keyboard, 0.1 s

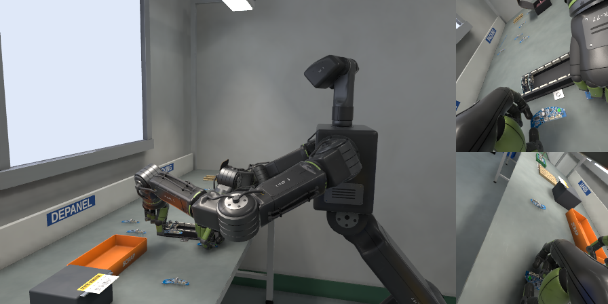R -41 446 1050, 0 100 0, -57 0 -82, 14, tips 17 26 107, 17 67 108, 6 43 74, -10 40 66, -22 39 59. L -199 403 1052, 0 100 0, 4 0 -100, 7, tips 18 -31 107, 18 -61 108, 6 -45 65, -10 -42 57, -22 -42 52. Base. Camera 444, 0 14 99, 100 -1 0

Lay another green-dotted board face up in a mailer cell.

R> f3 L> x3 thumb -1 0 0
